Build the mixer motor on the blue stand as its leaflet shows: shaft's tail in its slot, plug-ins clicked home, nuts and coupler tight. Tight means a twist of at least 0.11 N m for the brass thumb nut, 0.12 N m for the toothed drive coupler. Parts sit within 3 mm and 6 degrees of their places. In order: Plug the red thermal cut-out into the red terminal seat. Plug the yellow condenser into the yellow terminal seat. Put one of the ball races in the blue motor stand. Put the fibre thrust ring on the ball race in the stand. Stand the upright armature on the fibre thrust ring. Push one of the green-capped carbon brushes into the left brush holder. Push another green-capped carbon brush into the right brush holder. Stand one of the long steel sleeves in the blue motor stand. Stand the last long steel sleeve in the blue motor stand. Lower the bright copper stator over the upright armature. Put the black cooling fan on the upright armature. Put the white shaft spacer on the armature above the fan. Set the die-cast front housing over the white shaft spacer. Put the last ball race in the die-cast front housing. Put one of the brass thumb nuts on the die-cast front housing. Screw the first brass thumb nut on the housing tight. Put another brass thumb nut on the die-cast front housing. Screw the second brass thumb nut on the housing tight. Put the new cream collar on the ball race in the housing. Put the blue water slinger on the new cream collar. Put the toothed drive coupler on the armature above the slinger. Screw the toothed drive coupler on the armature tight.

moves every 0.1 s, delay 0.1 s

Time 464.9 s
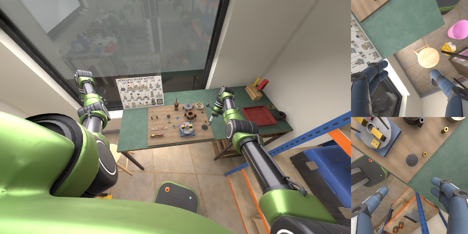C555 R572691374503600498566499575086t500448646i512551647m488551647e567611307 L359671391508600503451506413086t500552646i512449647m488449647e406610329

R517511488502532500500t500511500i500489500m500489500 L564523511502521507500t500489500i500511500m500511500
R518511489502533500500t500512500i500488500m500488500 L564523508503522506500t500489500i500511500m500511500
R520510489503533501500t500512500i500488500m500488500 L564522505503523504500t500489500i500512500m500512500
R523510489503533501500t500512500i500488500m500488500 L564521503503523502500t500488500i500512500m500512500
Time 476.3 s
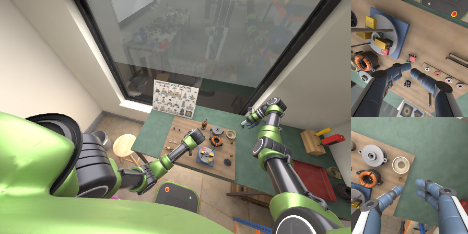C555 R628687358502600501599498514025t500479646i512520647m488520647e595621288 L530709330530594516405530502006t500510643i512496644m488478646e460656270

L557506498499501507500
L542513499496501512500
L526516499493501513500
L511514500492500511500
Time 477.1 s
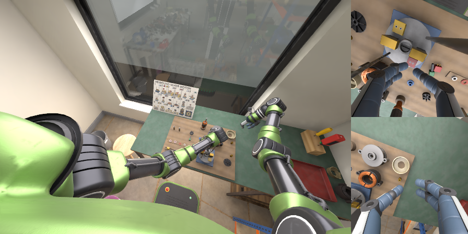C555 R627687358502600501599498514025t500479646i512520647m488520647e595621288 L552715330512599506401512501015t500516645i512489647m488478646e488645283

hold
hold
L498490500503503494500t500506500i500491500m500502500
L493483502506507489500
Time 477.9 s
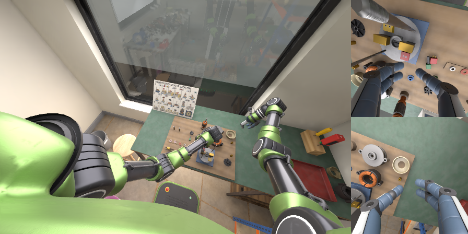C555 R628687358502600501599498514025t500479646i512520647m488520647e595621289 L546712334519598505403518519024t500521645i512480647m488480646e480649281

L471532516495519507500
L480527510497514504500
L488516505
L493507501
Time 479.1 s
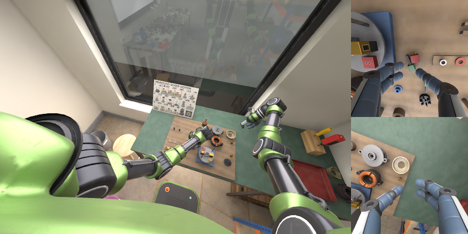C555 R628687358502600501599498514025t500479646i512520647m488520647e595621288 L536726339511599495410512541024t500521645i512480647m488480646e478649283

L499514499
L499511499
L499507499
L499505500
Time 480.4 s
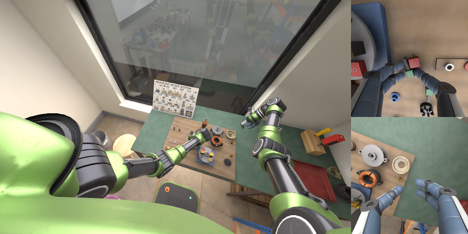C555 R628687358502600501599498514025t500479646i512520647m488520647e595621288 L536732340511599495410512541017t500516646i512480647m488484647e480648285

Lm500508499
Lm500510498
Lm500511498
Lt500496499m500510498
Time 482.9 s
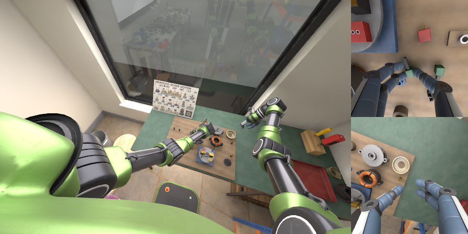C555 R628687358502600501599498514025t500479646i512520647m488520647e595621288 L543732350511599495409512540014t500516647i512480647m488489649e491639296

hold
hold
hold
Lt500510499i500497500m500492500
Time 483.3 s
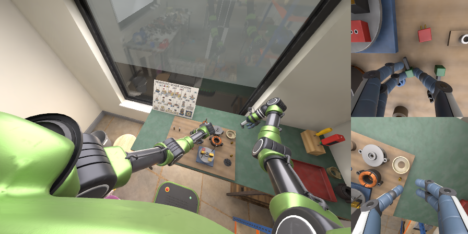C555 R628687358502600501599498514025t500479646i512520647m488520647e595621288 L543732350511599495409512540014t500516647i512480647m488489649e492638296

Lt500508498m500493499
Lt500507498
Lt500510499m500495500
Lt500505501m500498501
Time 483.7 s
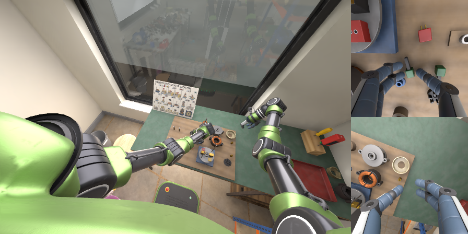C555 R628687358502600501599498514025t500479646i512520647m488520647e595621288 L543732350511599495409512540026t500523645i512477647m488483648e492638296

Lt500499501m500499500
Lt500494501
Lt500490501
Lt500488500
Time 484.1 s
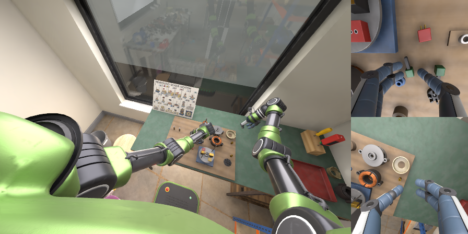C555 R628687358502600501599498514025t500479646i512520647m488520647e595621288 L543732350511599495409512540028t500524646i512477647m488481648e492638296

Lt500488499
Lt500493498
Lt500502499
Lt500507500
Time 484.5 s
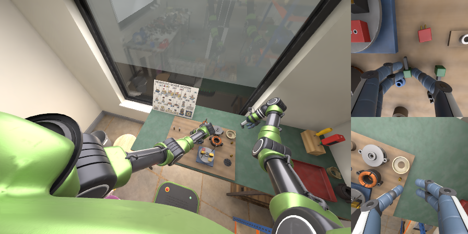C555 R628687358502600501599498514025t500479646i512520647m488520647e595621288 L543732350511599495409512540016t500512646i512477647m488481648e492638296

Lt500507500m500499499
Lt500505500
hold
L497498499
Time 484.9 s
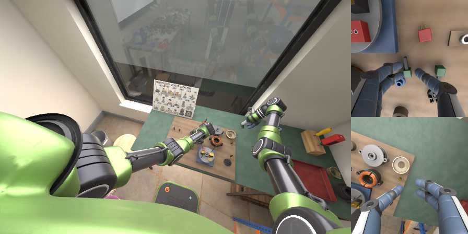C555 R628687358502600501599498514025t500479646i512520647m488520647e595621288 L543732350511599495409512540024t500520646i512477647m488481647e492638296

hold
hold
hold
hold
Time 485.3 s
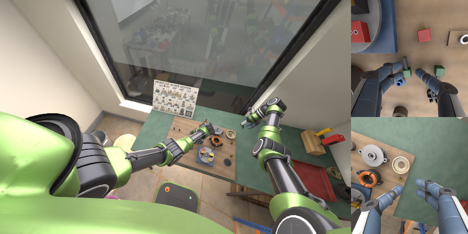C555 R628687358502600501599498514025t500479646i512520647m488520647e595621288 L543732350511599495409512540025t500521646i512477647m488480647e491639296

hold
L500498499t500503500m500497500
L501496499
L501494499
L500493499
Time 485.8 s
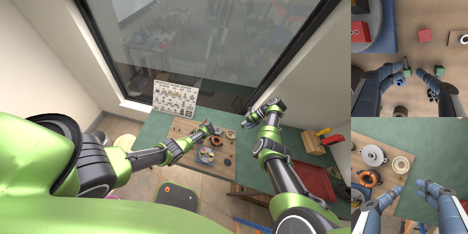C555 R628687358502600501599498514025t500479646i512520647m488520647e595621288 L543732350511599495409512540028t500523646i512477647m488479647e491639296

L498488498
L497484497500498500500
L492482493501490500500
L487484487501481501500
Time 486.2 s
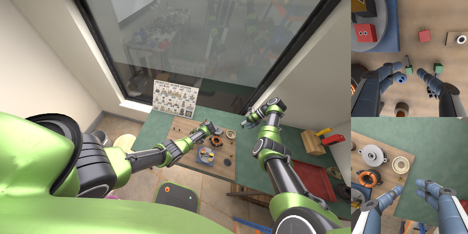C555 R628687358502600501599498514025t500479646i512520647m488520647e595621288 L543728350511599495409512540029t500524646i512477647m488478647e490640294

L480489480501471502500
L477493477501466503500
L476497476500466501500
L478500478500469499500
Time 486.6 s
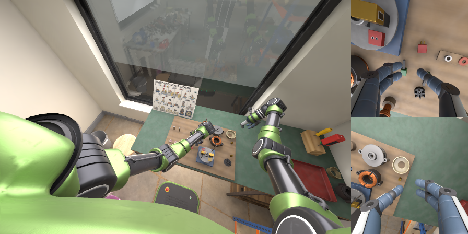C555 R628687358502600501599498514025t500479646i512520647m488520647e595621288 L538724344510599500401510512029t500524646i512477647m488478647e484645290

L483502483500477501500
L489503489499485504500
L494502494499492504500
hold
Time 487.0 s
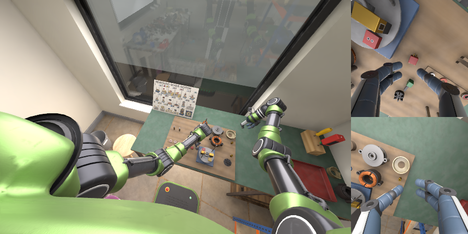C555 R628687358502600501599498514025t500479646i512520647m488520647e595621288 L532724339508600504402509482029t500524646i512477647m488478647e480648286

hold
hold
hold
L499505500498498502500
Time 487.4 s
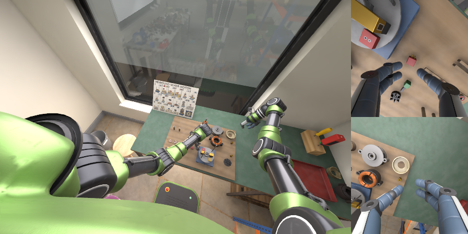C555 R628687358502600501599498514025t500479646i512520647m488520647e595621288 L532725338506600503403506478029t500524646i512477647m488478647e480647287

L499512500497496504500
L500516500497496504500
L499516500
L499513499
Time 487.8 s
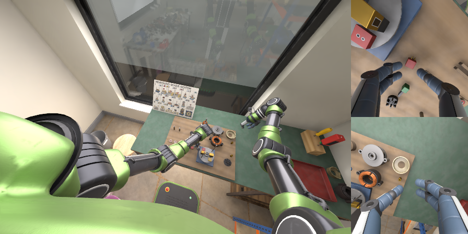C555 R628687358502600501599498514025t500479646i512520647m488520647e595621288 L532729338502600500403502475029t500524646i512477647m488478647e484645290

L498510499
L498507499
L498505499
hold
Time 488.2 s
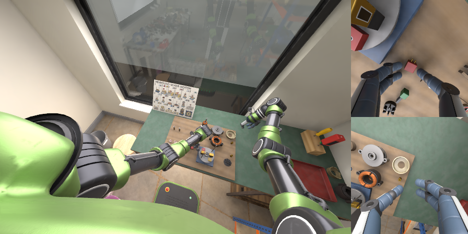C555 R628687358502600501599498514025t500479646i512520647m488520647e595621288 L532733338502600500403502474029t500524646i512477647m488478647e485643291

hold
hold
Li500505500
Lt500494501i500504501
Li500504501
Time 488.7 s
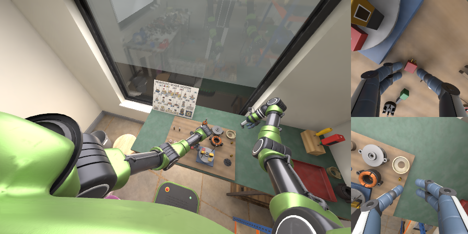C555 R628687358502600501599498514025t500479646i512520647m488520647e595621288 L532733338501600500403501474029t500524645i512478647m488478647e486643292

Lt500495501i500505500
Li500506499
Li500507499
hold
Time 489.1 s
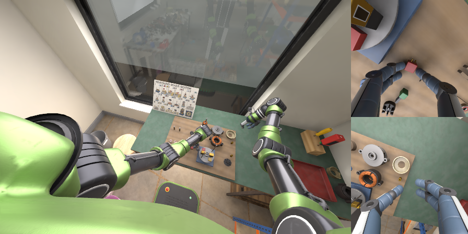C555 R628687358502600501599498514025t500479646i512520647m488520647e595621289 L532733338501600500403501474024t500522647i512484647m488478647e486643292

hold
Li500503500
Li500505499
Li500506498
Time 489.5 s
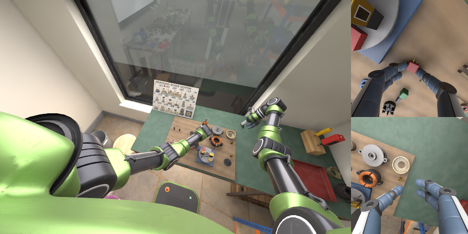C555 R628687358502600501599498514025t500479646i512520647m488520647e595621289 L531733338501600500403501474022t500522647i512487647m488478647e486643292

hold
hold
Li500504498
L500501499
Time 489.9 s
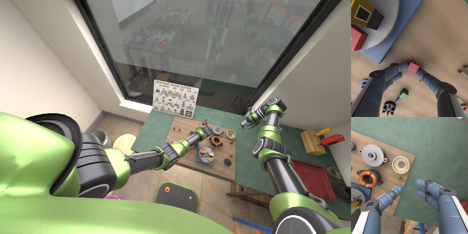C555 R628687358502600501599498514025t500479646i512520647m488520647e595621289 L532733338501600500403501474022t500522647i512489647m488478647e486643292

L500498499i500503498
L500494499i500502498
L499489499i500502499
L496486499503500498500t500496500
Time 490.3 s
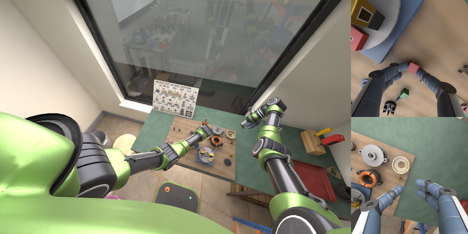C555 R628687358502600501599498514025t500479646i512520647m488520647e595621288 L532732338501600500403501474021t500521647i512489646m488478647e486643292

L490484498507501495500t500496500i500503500
L479483498512504494500t500496500i500504500
L464481498515507495500t500496500i500505500
L451482498516509497500i500507499
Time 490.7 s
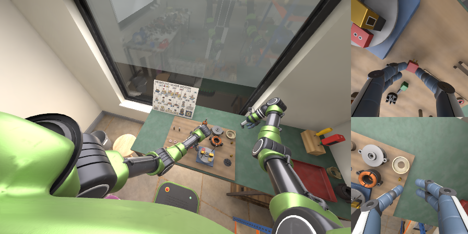C555 R628687357502600501599498514025t500479646i512520647m488520647e595621288 L529727338506600507403507476020t500520648i512487647m488477647e477649285

L443486498517510500500
L442494498517509501500
L447503498517509500500
L458511498515508499500
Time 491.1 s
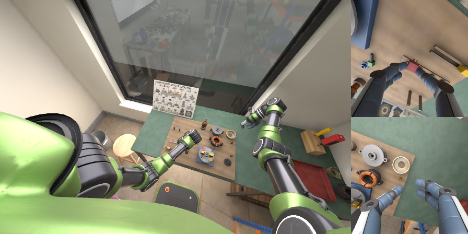C555 R628687358502600501599498514025t500479646i512520647m488520647e595621288 L512722338510596525401513489020t500520649i512488648m488478647e459656270

L472516498512506498500
L485515499508504499500
L494510499
hold
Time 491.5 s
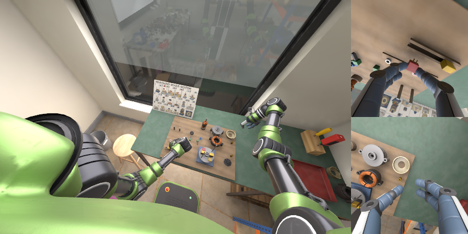C555 R628687358502600501599498514025t500479646i512520647m488520647e596621289 L501727339514592538401516499020t500520649i512488648m488478647e448657261

hold
hold
hold
hold
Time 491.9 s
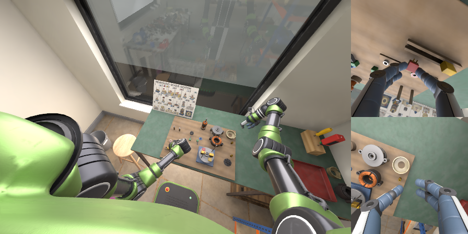C555 R628687358502600501599498514025t500479646i512520647m488520647e595621289 L501728338514591539401515500020t500520649i512488648m488478647e447657260

hold
hold
L500500500
hold
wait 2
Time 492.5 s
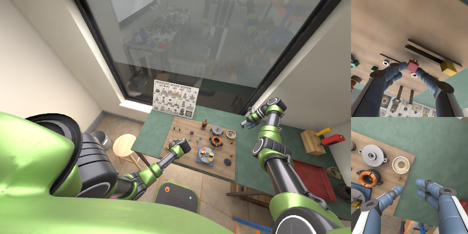C555 R628687358502600501599498514025t500479646i512520647m488520647e595621289 L501728339514591539401515500020t500520649i512488648m488478647e447657260

L500503498501499501500
L500506498501498502500
L501508498502497502500
L501506498501497502500
L500504496
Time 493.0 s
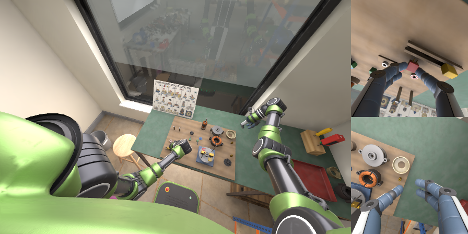C555 R628687358502600501599498514025t500479646i512520647m488520647e595621289 L501730338512591540401514498020t500520649i512488648m488478647e448657261

L498501495
L498500495498500501500
L498499496496500501500
L499497497494500501500
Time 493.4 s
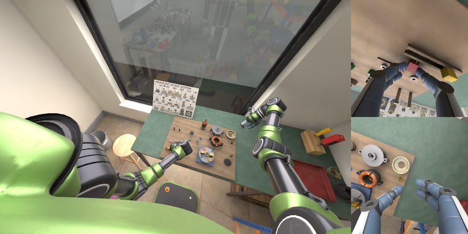C555 R628687358502600501599498514025t500479646i512520647m488520647e595621288 L501731337510591540401512496020t500520649i512488648m488478647e448657261

L498497498494500502500
L499497498494500502500
L499497498494500502500
L498497498494500502500
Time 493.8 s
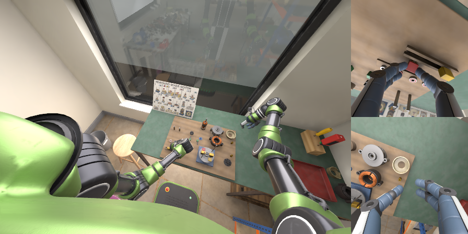C555 R628687358502600501599498514025t500479646i512520647m488520647e595621289 L501730336508594534401510496020t500520649i512488648m488478647e450657263

L498497498494500502500
L498498497493500502500
L499498497493500502500
L499498498494500502500
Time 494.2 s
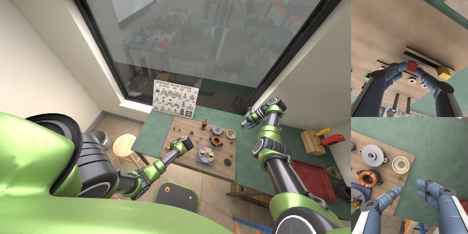C555 R628687358502600501599498514025t500479646i512520647m488520647e595621288 L501729336505596527400507495020t500520649i512488648m488478647e452657265

L499498498494500502500
L498498497494500502500
L498498497494500502500
L498499497494500502500
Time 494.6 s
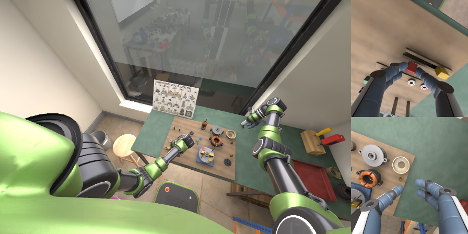C555 R628687358502600501599498514025t500479646i512520647m488520647e595621288 L500729335503598520400504495020t500520649i512488648m488478647e454657267

L498499497494500502500
L498499497493500501500
L499499497493500501500
L499499497493500502500
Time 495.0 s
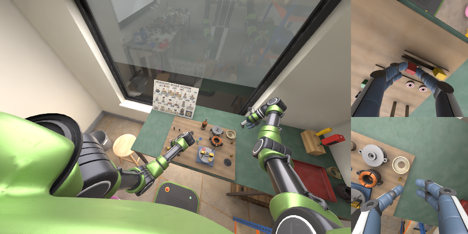C555 R628687358502600501599498514025t500479646i512520647m488520647e595621288 L500729334501599512400501494020t500520649i512488648m488478647e456657269

L498500497494500502500
L498500497494500502500
L498500497494500502500
hold
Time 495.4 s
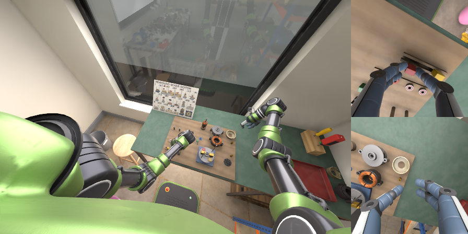C555 R628687358502600501599498514025t500479646i512520647m488520647e595621288 L500729333498600504400499494020t500520649i512488648m488478647e458656271

hold
hold
Rt500496500i500504500m500504500 L499497499
Rt500488500i500513500m500513500 L499494500501501499500
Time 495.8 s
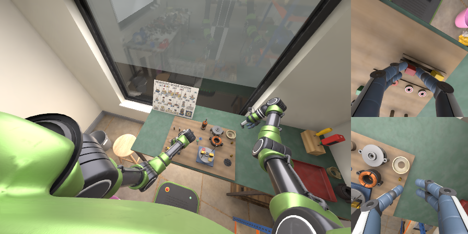C555 R628687358502600501599498514025t500479646i512520647m488520647e595621288 L500729332497600501400497495020t500520649i512488648m488478647e459656272

Rt500480500i500520500m500520500 L499490500502502498500
Rt500475500i500525500m500525500 L499487500503502497500
Rt500473500i500527500m500527500 L501486499505502494500
Rt500477500i500523500m500523500 L504485498507501490500
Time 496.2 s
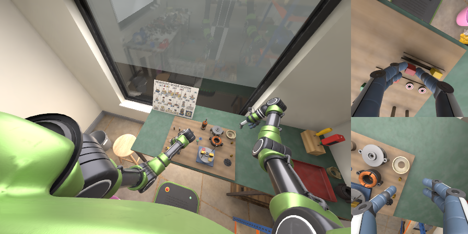C555 R628687358502600501599498514062t500460646i512539647m488539647e595621288 L500726333499600503400499496020t500520649i512488648m488478647e458656271

Rt500486499i500515499m500515499 L516480497507501486500
L529474496506501483500
L542471495504501483500
L551472495503501484500
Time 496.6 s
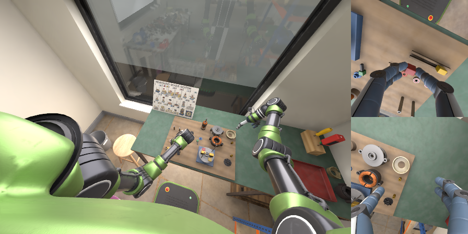C555 R628687358502600501599498514106t500438646i512561647m488561647e595621289 L505720332514599510401514498020t500520649i512488648m488478647e453657266

L557475495502502487500
L560478495502502490500
L561482494501501493500
L561487494501501495500
